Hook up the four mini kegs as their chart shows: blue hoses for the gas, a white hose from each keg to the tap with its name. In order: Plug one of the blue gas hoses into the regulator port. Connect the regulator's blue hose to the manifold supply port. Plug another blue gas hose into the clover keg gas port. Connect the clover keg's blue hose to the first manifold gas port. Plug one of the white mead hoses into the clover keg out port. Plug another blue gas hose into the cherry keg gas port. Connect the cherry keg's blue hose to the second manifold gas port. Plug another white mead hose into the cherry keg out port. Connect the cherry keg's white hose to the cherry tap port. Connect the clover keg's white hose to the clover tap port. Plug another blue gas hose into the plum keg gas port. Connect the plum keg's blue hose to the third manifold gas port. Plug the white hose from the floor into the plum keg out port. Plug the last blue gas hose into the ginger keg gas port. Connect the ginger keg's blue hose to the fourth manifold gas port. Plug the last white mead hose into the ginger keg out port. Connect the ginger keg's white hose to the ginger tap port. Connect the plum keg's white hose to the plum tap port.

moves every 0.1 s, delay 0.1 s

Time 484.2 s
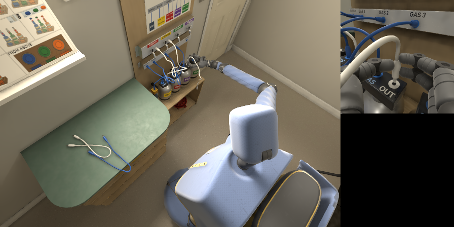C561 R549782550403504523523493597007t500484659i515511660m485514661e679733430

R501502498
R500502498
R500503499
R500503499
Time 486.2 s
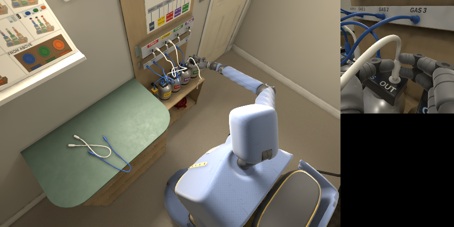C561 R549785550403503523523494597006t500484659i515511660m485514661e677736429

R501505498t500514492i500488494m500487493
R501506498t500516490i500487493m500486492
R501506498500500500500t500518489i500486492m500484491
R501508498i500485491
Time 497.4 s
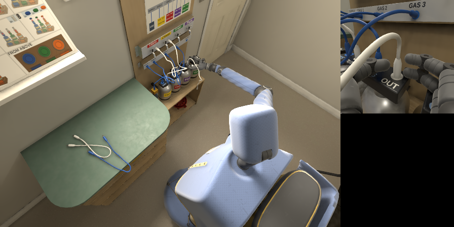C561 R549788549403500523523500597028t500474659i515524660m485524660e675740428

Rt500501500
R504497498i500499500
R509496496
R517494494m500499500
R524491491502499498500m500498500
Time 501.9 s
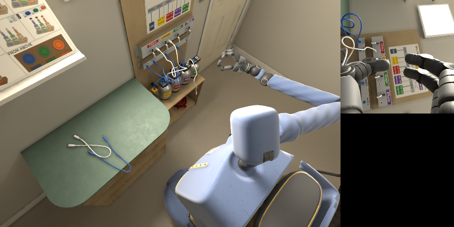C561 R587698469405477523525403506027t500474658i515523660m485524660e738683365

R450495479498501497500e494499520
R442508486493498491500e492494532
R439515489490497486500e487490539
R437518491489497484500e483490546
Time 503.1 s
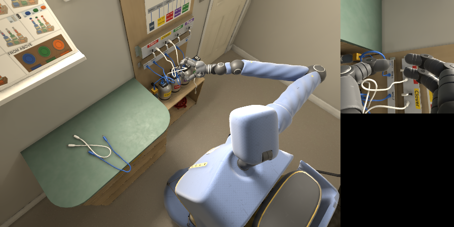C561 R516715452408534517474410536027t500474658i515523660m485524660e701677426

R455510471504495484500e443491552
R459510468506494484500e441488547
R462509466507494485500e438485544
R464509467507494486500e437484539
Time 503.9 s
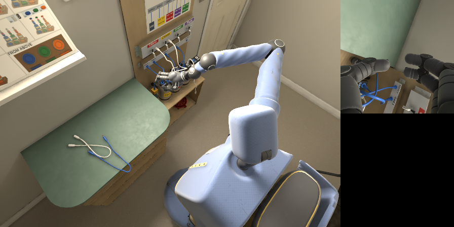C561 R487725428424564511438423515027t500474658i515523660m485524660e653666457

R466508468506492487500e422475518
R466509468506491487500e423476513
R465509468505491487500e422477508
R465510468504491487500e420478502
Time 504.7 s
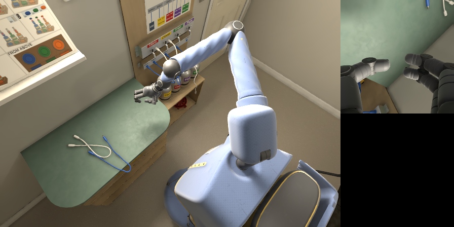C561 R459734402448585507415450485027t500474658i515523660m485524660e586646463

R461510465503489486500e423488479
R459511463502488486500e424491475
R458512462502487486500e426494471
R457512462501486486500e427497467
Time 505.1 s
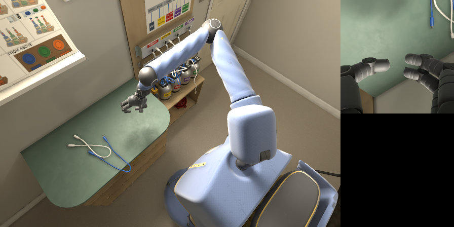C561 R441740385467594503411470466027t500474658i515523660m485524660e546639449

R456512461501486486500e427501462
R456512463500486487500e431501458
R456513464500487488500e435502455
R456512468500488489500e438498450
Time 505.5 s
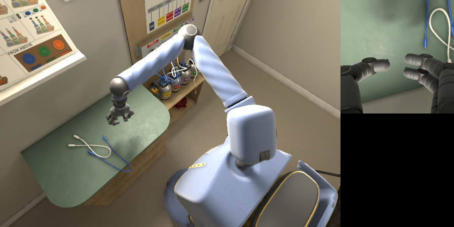C561 R426745371484599500414487450027t500474658i515523660m485524660e523639436

R452512475500490491500e443490445
R448512483501493494500e449491444
R448510493501496497500e458489447
R452509500e466498457
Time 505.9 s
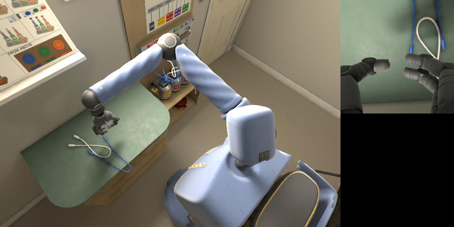C561 R404752360500600499422499437027t500474658i515523660m485524660e495634407

R463505505e477504472
R476504504
R489501503
hold
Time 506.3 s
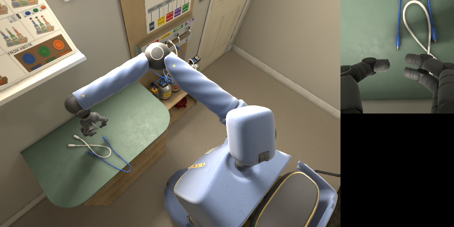C561 R391755360501600499422500437027t500474658i515523660m485524660e489635398

hold
hold
hold
hold
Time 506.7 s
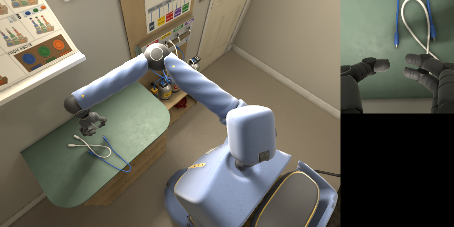C561 R390755361500600499422499437027t500474658i515523660m485524660e489636398

R501500500
hold
hold
hold
R503507496500499500500
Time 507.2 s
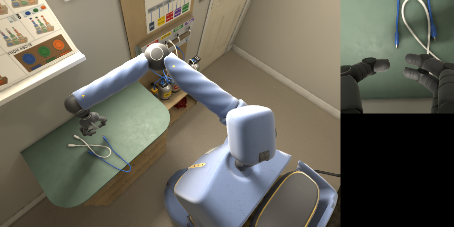C561 R390755361499600499422499437027t500474658i515523660m485524660e489636399

R506516493
R510527489500498500500
R511533487
R512537485500498499500e495521501
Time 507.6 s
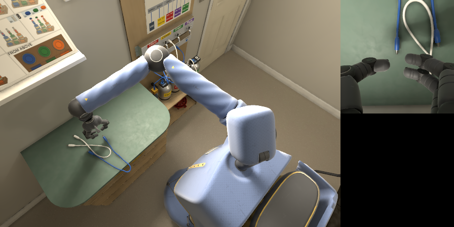C561 R393763358500600499424499435027t500474658i515523660m485524660e489640400

R512537485
R509532489501498500500t500502499i500498499m500498499
R507527493t500500501i500499500m500499500
R504520497t500502499i500498499m500498499
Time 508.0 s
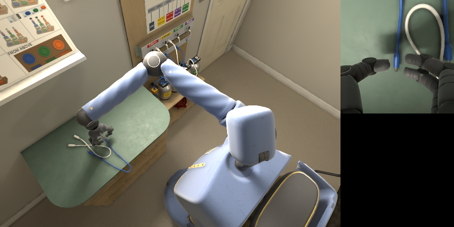C561 R397778353500600500425500434025t500475658i515523660m485523660e486648400

R502516499t500501500i500500501m500500501
R500512499t500501500i500501500
R500508499i500501500
R501504499
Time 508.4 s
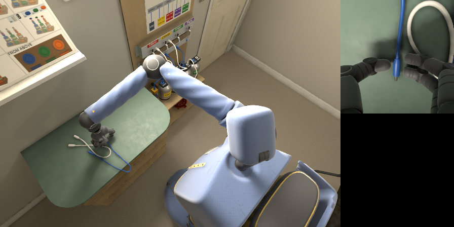C561 R397785353500600500425500434024t500476658i515523660m485523661e485654400

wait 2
Rm500500499
Rm500499499
R500500500t500502500i500498500m500498499
R500501500t500500501i500500501m500500501
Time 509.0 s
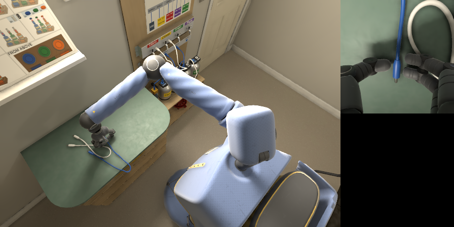C561 R397786353500600500425500434023t500477658i515523660m485522660e485654400

R500501500t500502499i500498499m500498499
R500501499t500500501i500499500m500500501
Rt500499500m500499500
Rt500499500m500501500
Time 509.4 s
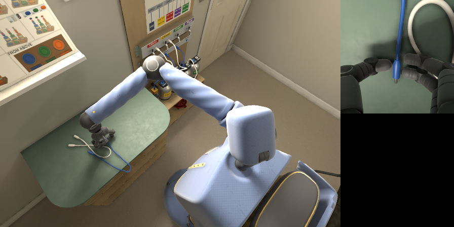C561 R397787353500600500425500434021t500477659i515521660m485521660e485655400

R501500499
hold
Ri500501500
Rt500504500i500496500m500496500
Rt500505500m500495500
Ri500495500
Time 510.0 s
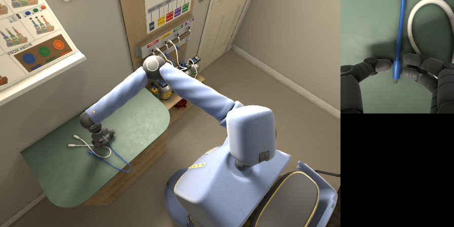C561 R397787353500600500425500434018t500480658i515520660m485519660e485655400

Rt500503500i500495500m500495500
Rt500503500i500495500m500495500
Rt500498500i500495500m500501500
R501500500i500495500
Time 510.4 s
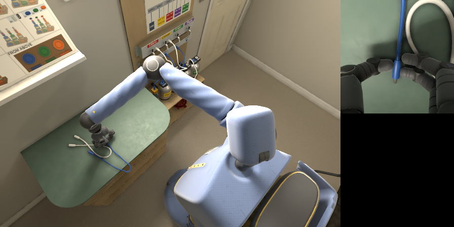C561 R397786353500600500425500434012t500482659i515517660m485516660e485655400

Ri500494500m500501500
R501499500
Ri500494499
Ri500494499
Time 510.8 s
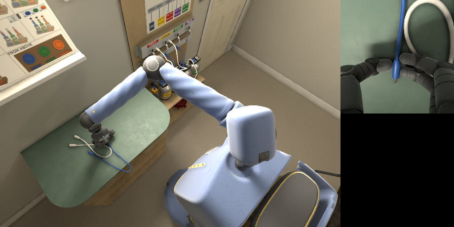C561 R397786353500600500425500434013t500479658i515513661m485517660e485655400

R501500500i500494499
Ri500494499
Rt500502500i500499499m500499500
Rt500508496i500494496m500494497
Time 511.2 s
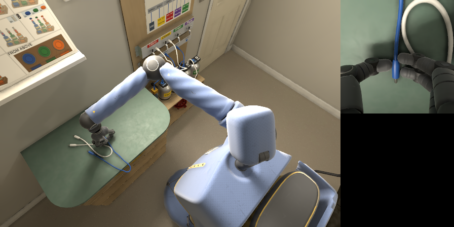C561 R397786353500600500425500434012t500479659i515510661m485517660e485655400

Rt500515492i500489493m500489494
R501499500t500518489i500485491m500486492
Rt500517490
Rt500516491m500487493
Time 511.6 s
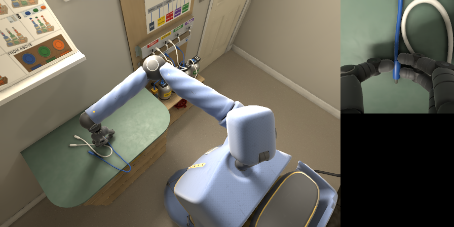C561 R397786353500600500425500434007t500483657i515510660m485515659e485655400

Rm500486493
Ri500484491
hold
R501499499
R502497499
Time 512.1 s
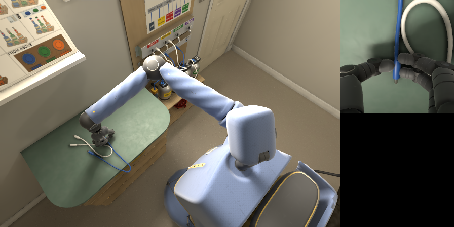C561 R397786353500600500425500434006t500484657i515510660m485515659e485655400

R502490498
R503481497500500500500
R503468497499500501500
R503457499498500502500
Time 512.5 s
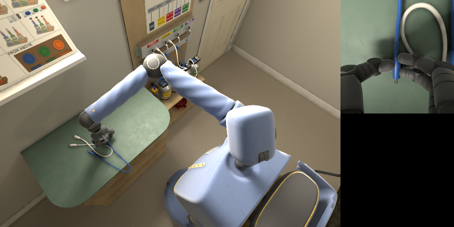C561 R398781352500600500425500434006t500483657i515510660m485515659e486652401

R504448502496501506500e525473524
R505444503493502511500e538471537
R506442506490502516500e550473547
R506443507488502518500e557484553
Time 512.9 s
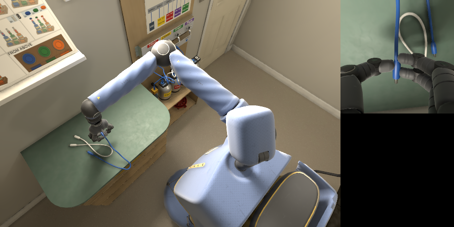C561 R399757353485598491425483436006t500483657i515510660m485515659e501638416

R506442507487502519500e561497555
R506439506486502520500e565504554
R507437503486502520500e563505547
R508434500487502518500e557504538
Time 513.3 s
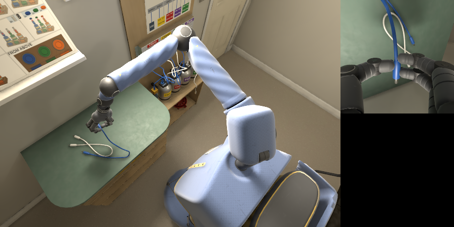C561 R401732356459588475432452444006t500483657i515510660m485515659e526636437

R509432495489502514500e549501529
R510431492490501512500e542497521
R511431489491501511500e538495517
R512431488491501510500e536495515
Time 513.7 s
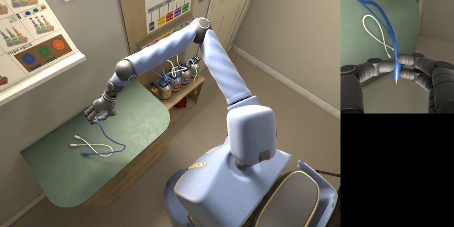C561 R405707354445576466440435453006t500483657i515510660m485515659e540634445

R513431488491501510500e533496512
R513431488491501510500e532496511
R513431487491501510500e529496509
R512431487491501510500e527497508
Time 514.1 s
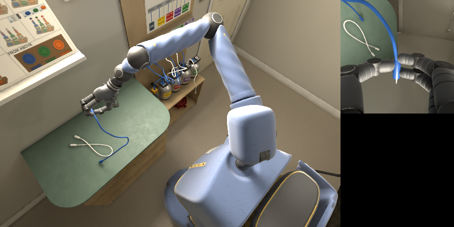C561 R411675349433561458450421464006t500483657i515510661m485515659e556629450

R512433487492501510500e525497507
R511435489492501510500e522498506
R509444490493501508500e518499505
R507458492494500506500e514501504
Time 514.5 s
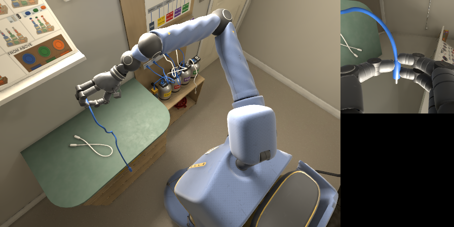C561 R416648345425547453460412474006t500483657i515510660m485515659e565625452

R505474493496500504500
R503486495498500503500
R501495497
hold
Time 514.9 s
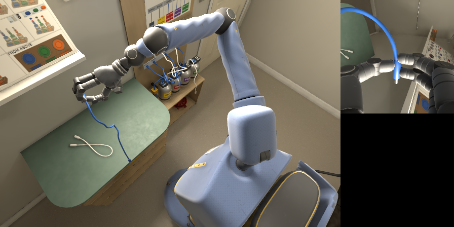C561 R418641344423542452464409477006t500483657i515510660m485515659e567625452

R500499498
hold
hold
hold
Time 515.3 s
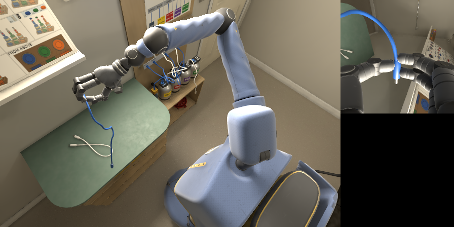C561 R418641344423542452464409478006t500483657i515510661m485515659e567625452

hold
R500499497
hold
hold
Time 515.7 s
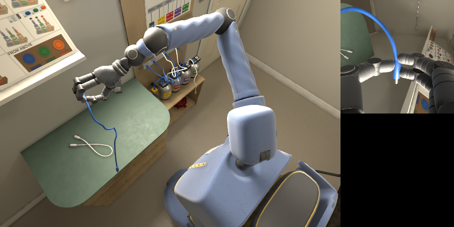C561 R418641344423542452464409478006t500483657i515510661m485515659e567625452

hold
hold
hold
hold
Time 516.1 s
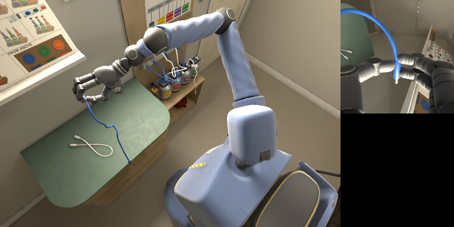C561 R418641343423542452464409478006t500483657i515510660m485515659e567625452

hold
hold
hold
hold
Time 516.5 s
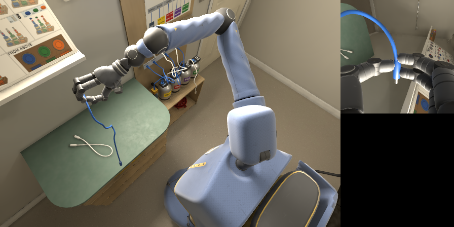C561 R418641343423542452464409478006t500483657i515510661m485515659e567625452

hold
hold
B500496500
B501487500
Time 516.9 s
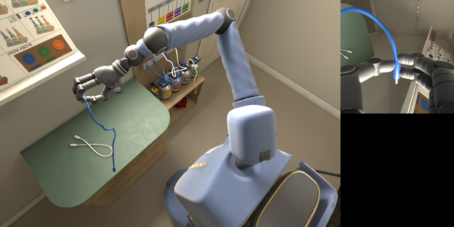C561 R418641344423542452464409477006t500483657i515510661m485515659e567625452

B501475500
B501465500
B501457500
B502451500
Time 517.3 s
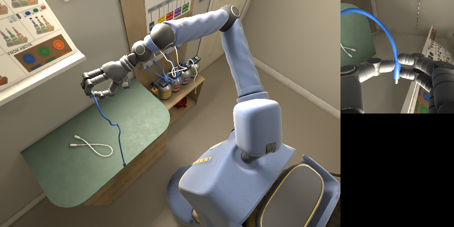C561 R426641351423542452464409478006t500483657i515510661m485515659e574625459

B502448501
B502448501
B502450500
B502455500
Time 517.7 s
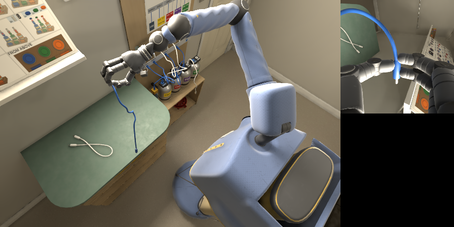C561 R443641368423542452464409478006t500483657i515510661m485515659e591625476

B502463500
B501474500
B500485500
hold
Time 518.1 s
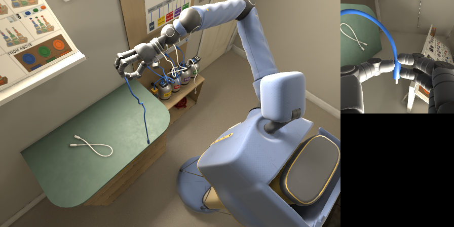C561 R451641376423542452464409478006t500483657i515510660m485515659e598625484

hold
hold
hold
R502499501
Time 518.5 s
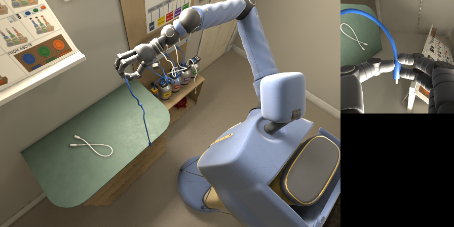C561 R451641375423542452464409477006t500483657i515510660m485515659e600625485

hold
hold
hold
hold
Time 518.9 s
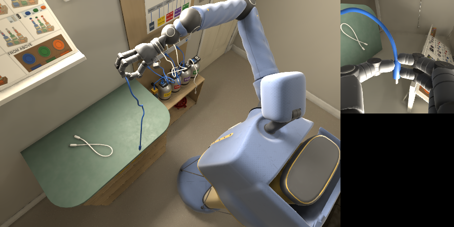C561 R451641376423542452464409477006t500483657i515510661m485515659e600625485

hold
hold
hold
hold
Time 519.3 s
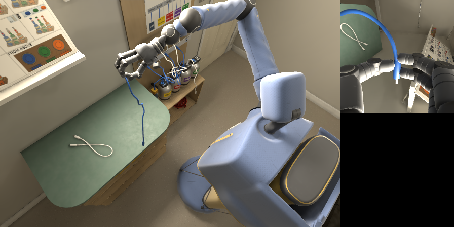C561 R451641376423542452464409477006t500483657i515510661m485515659e600625485

hold
hold
hold
hold
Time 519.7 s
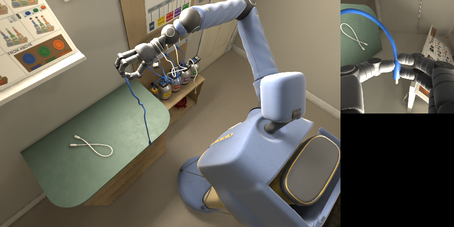C561 R451641376423542452464409477006t500483657i515510660m485515659e600625485

hold
R503499501
R506499503
R512499507
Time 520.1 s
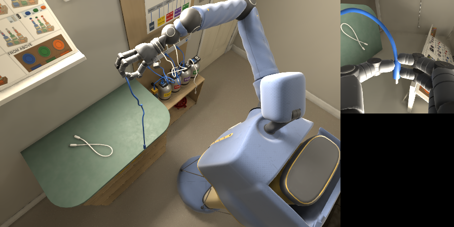C561 R452641377423542452464409477006t500483657i515510661m485515659e601626485

R517500510499500501500
R522503515498501503500
R527506520497502506500e541529517
R533510525495502508500e553538519
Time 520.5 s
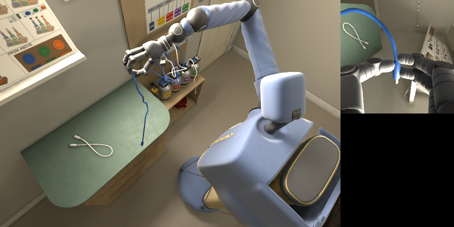C561 R460642384421538452468407480006t500483657i515510661m485515659e613632490

R538512528494503510500e561547519
R543513532493503511500e570554516
R546512534493503511500e576554510
R548512535493503511500e580553503
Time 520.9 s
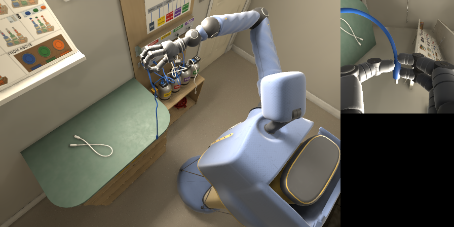C561 R477647398414521453481402491006t500483657i515510660m485515659e640651497

R549511535493503511500
R549512536493502510500
R549512537493502510500e583545482
R549512538493502511500e583537475
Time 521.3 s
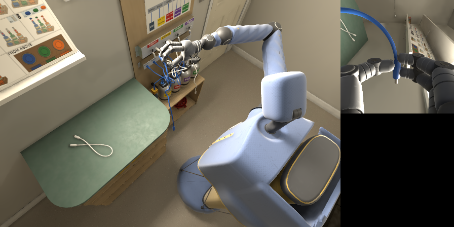C561 R495651413410506456493400500006t500483657i515509660m485515659e664666496

R550512539493501512500
R551512539493501512500
R551513540493501512500
R552513541492501512500
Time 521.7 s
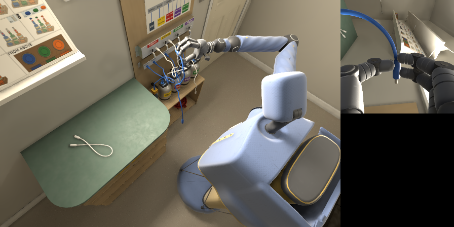C561 R519657432410485460511401511006t500483657i515509660m485515659e704681482

R553513542492501513500
R553513542492501513500
R553513542492500513500
R552513542492500513500
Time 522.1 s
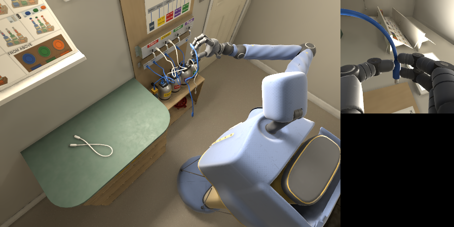C561 R541662451413466464528406522006t500483657i515509660m485515659e726682467

R552512542493500513500
R552512542493499513500
R552513542493499514500
R552513542492499514500
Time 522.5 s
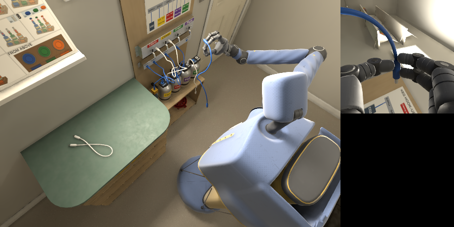C561 R563667470420448469543415531006t500483657i515509660m485515659e734680460

R550513541492499514500
R548513540493499513500
R546516539494499510500
R545520539495499504500
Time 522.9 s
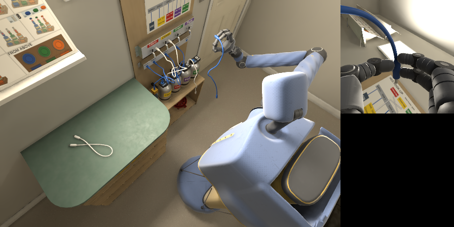C561 R583673488429434474554426540006t500483657i515509660m485515659e734682460

R545525539497499495500
R544531539499499485500
R542536539501499477500
R540540539502499472500e520482476
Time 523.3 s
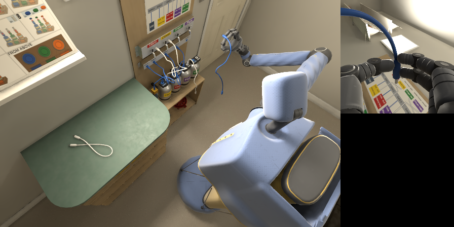C561 R601686505418449474539418541006t500483657i515509660m485515659e740676454

R537540539502500470500e521485477
R538544541502501467500
R540541538502503469500
R531535531501504473500
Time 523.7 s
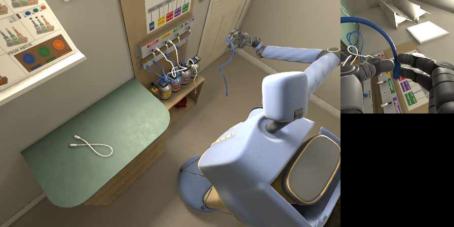C561 R614704521405485473504407537006t500483657i515509660m485515659e747668445

R527529527501504476500
R524525523502504478500
R521523522502504479500
R520522520502505480500e498480499
